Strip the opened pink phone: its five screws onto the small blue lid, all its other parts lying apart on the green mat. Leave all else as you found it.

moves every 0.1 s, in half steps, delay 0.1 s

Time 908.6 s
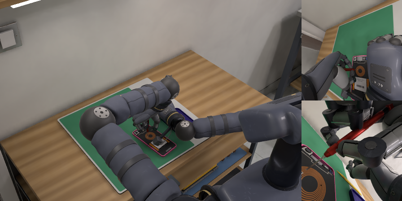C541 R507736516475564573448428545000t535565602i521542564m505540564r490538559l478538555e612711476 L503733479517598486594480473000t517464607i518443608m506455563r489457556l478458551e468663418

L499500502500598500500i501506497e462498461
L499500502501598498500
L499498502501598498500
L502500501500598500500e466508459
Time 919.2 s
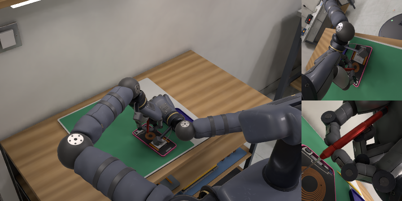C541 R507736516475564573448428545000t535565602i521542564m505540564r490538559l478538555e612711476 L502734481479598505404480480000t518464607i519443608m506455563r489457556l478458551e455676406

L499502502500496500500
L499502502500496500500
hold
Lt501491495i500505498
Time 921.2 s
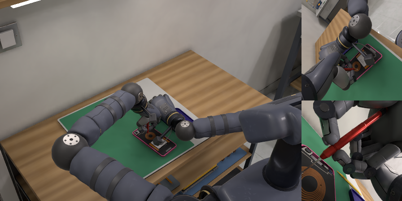C541 R507736516475564573448428545000t535565602i521542564m505540564r490538559l478538555e612711476 L502734480479598495425481436000t518464607i518443608m506455563r489457556l478458551e453671402

L498504499500470500500
L498504499500470500500
L500506500499470502500
L498504499499470502500e505486504
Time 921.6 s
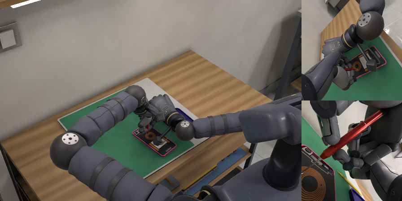C541 R507736516475564573448428545000t535565602i521542564m505540564r490538559l478538555e612711476 L502734480481598491440481422000t518464607i518443608m506455563r489457556l478458551e453670401

L498504499500470500500
L500506500500468500500
L498504499500468500500
L498504499500470500500
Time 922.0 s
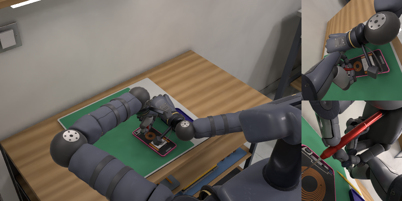C541 R507736516475564573448428545000t535565602i521542564m505540564r490538559l478538555e612711476 L502734480484598487459481411000t518464606i518443608m506455563r489457556l478458551e453667401

L500506500499470502500e508488509
L500504500499470502500
L498504499500470500500
L498504499500470500500
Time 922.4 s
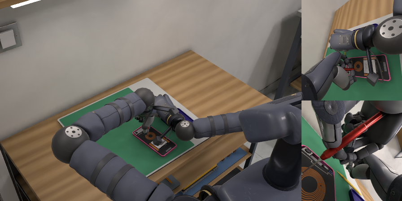C541 R507736516475564573448428545000t535565602i521542564m505540564r490538559l478538555e612711476 L502734480487598483480481404000t518464606i518443608m506455563r489457556l478458551e454665402

L500504500500476500500
L500504500499484502500
L500504500499492502500
hold
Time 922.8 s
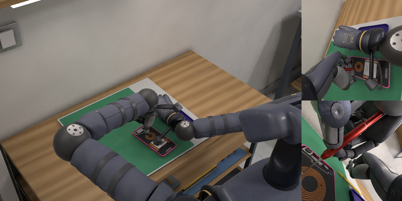C541 R507736516475564573448428545000t535565602i521542564m505540564r490538559l478538555e612711476 L502734479490598481497481402000t518464606i518443608m506455563r489457556l478458551e455664403

hold
hold
hold
L500504500500494500500
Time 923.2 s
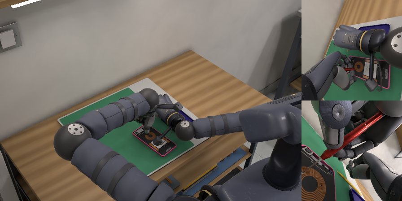C541 R507736516475564573448428545000t535565602i521542564m505540564r490538559l478538555e612711476 L502734479490598481499481402000t518464606i518443608m506455563r489457556l478458551e455664404

L500504500500490500500
L500504500500484500500
L498504499500480500500e508490506
L500504500500474500500
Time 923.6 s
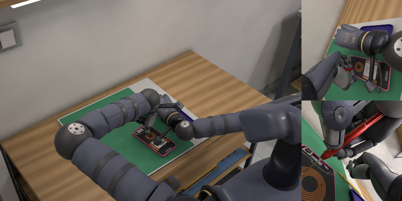C541 R507736516475564573448428545000t535565602i521542564m505540564r490538559l478538555e612711476 L502734479492598480506481402000t518464606i518443608m506455563r489457556l478458551e456664404

L500506500499470502500
L500504500499468502500
L500504497498468499500
L500504500500468500500
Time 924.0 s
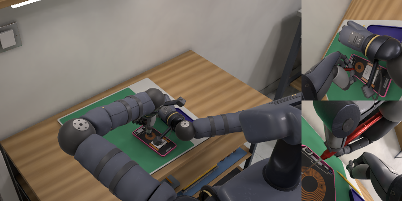C541 R507736516475564573448428545000t535565602i521542564m505540564r490538559l478538555e612711476 L502734479496598479526481405000t518464606i518443608m506455563r489457556l478458551e458662406

L500506500500468500500
L501504498500468500500
L501504498499468502500
L500506500499470502500e516492516
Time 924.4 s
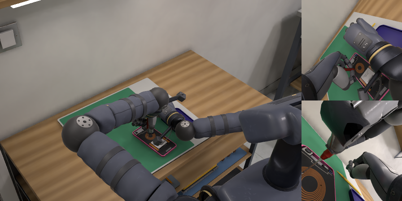C541 R507736516475564573448428545000t535565602i521542564m505540564r490538559l478538555e612711476 L502734479502598479548481414000t518464606i518443608m506455563r489457556l478458551e460662409

L500506500498470499500
L501504498498468499500
L501504498500468500500t500492496i501506497
L501504498499468502500
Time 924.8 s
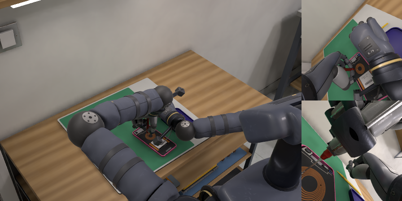C541 R507736516475564573448428545000t535565602i521542564m505540564r490538559l478538555e612711476 L502734479507598480566480428000t518464606i518443608m506455563r489457556l478458551e463661412

L501504498499468502500
L501504498500468500500
L501504498498468499500
L501504498498468499500
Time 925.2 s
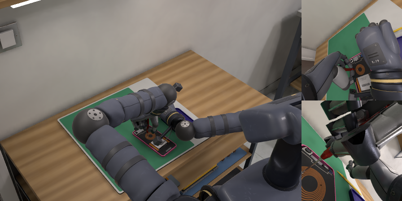C541 R507736516475564573448428545000t535565602i521542564m505540564r490538559l478538555e612711476 L503734479511598482582481446000t518464606i518443608m506455563r489457556l478458551e465662415

L500504500500468500500e515496513
L501504498499468502500
L501504498499468502500
L501504498498468499500
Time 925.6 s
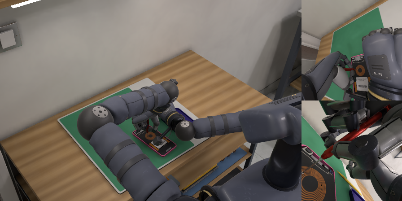C541 R507736516475564573448428545000t535565602i521542564m505540564r490538559l478538555e612711476 L503734479515598485592481467000t518464607i518443608m506455563r489457556l478458551e468661417

L500504500498468499500
L500504500500468500500
L501504498500468500500
L501504498500468500500
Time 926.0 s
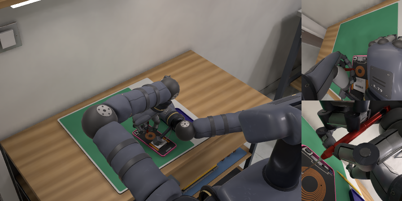C541 R507736516475564573448428545000t535565602i521542564m505540564r490538559l478538555e612711476 L503734479518598489598480489000t518464607i518443608m506455563r489457556l478458551e471663420

L501504498498468499500
L500504500497468500500
L502504501499470502500
L503504500500476500500
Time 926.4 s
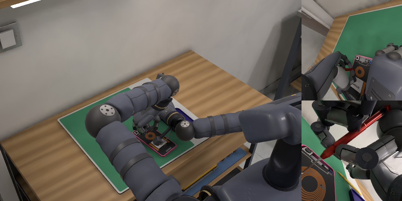C541 R507736516475564573448428545000t535565602i521542564m505540564r490538559l478538555e612711476 L503734479520598494597480513000t518464607i518443608m506455563r489457556l478458551e473664421

L501504498498482499500
hold
hold
L500504500500500500500
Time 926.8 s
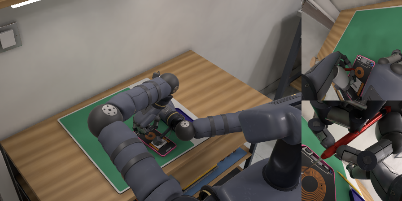C541 R507736516475564573448428545000t535565602i521542564m505540564r490538559l478538555e612711476 L503734479521598496595481526000t518464607i518443608m506455563r489457556l478458551e474665423

hold
hold
hold
L500500500
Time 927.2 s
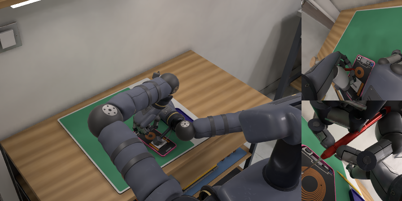C541 R507736516475564573448428545000t535565602i521542564m505540564r490538559l478538555e612711476 L503734479521598497595481526000t518464607i518443608m506455563r489457556l478458551e474665423

L500498500500502500500e501490498
L500496500500514500500
L500494500498530499500
L498494499498552499500
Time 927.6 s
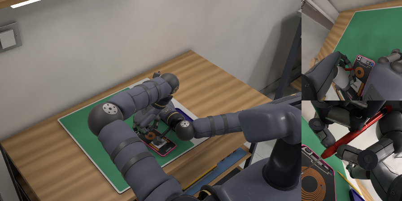C541 R507736516475564573448428545000t535565602i521542564m505540564r490538559l478538555e612711476 L503733479521598496596481522000t518464607i518443608m506455563r489457556l478458551e474664422

L497494500500572500500
L499496502502586501500e472484471
L499498502500594500500
L499500502500596500500
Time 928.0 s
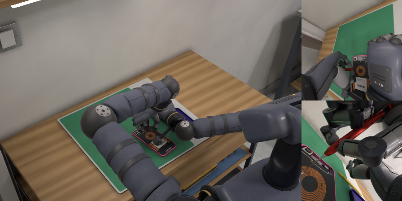C541 R507736516475564573448428545000t535565602i521542564m505540564r490538559l478538555e612711476 L503733479516598486594481473000t518464607i518443608m506455563r489457556l478458551e469661418

L499500502500598500500e461498460
L499500502500598500500
L500498503500598500500
L500500503501598498500e465512461
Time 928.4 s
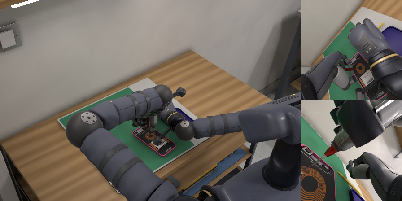C541 R507736516475564573448428545000t535565602i521542564m505540564r490538559l478538555e612711476 L502733479502598478551480416000t518464607i518443608m506455563r489457556l478458551e461661410

L500500503501598498500
L502500501500596500500
L502500501500594500500
L502500501500594500500
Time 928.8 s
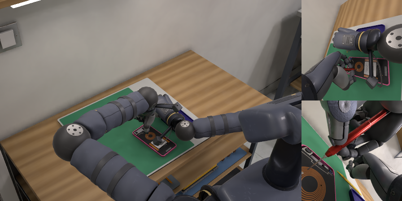C541 R507736516475564573448428545000t535565602i521542564m505540564r490538559l478538555e612711476 L502733480487598482482480404000t518464607i518443608m506455563r489457556l478458551e454665402

L502500501500594500500e494526498
L502500501500596500500
L503500500500598500500
L503504500500590500500
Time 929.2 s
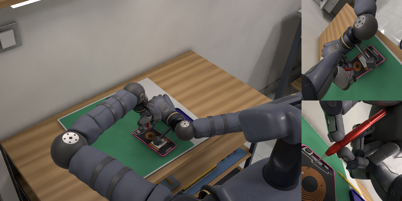C541 R507736516475564573448428545000t535565602i521542564m505540564r490538559l478538555e612711476 L502732480479598495424480439000t518464607i518443608m506455563r489457556l478458551e453671402

L503502500501576498500e515518523
L501502498500558500500
L500502500500540500500
L500502500500520500500
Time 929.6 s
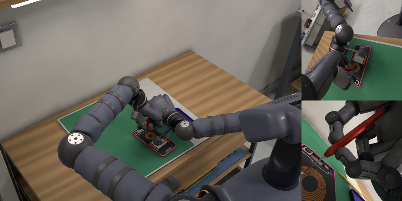C541 R507736516475564573448428545000t535565602i521542564m505540564r490538559l478538555e612711476 L502733481480598507402481490000t518464607i518443608m506455563r489457556l478458551e456676407

L500500500502502501500
L500502500500494500500
L500502500500490500500
L500502500500488500500
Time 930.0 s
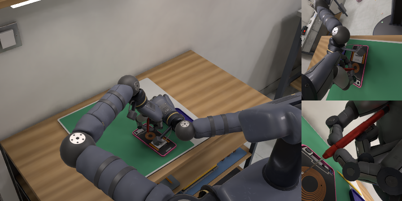C541 R507736516475564573448428545000t535565602i521542564m505540564r490538559l478538555e612711476 L503733481481598509402481496000t518464607i518443608m506455563r489457556l478458551e457677408

L498500499500488500500
L498500499500488500500
L500500500500486500500
L500502500500488500500
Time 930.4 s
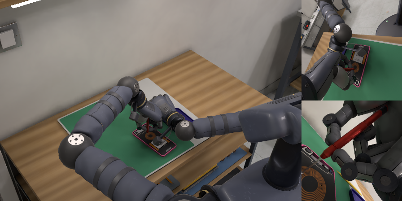C541 R507736516475564573448428545000t535565602i521542564m505540564r490538559l478538555e612711476 L502734481480598507403481488000t518464607i518443608m506455563r489457556l478458551e456677406

L500502500500490500500
L500502500500492500500
hold
hold
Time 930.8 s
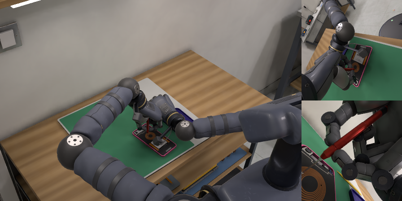C541 R507736516475564573448428545000t535565602i521542564m505540564r490538559l478538555e612711476 L502734481480598505404481480000t518464607i518443608m506455563r489457556l478458551e455676406

L500504500500496500500
L500504500500492500500
L498504499499486502500
L498506499499480502500e497490495
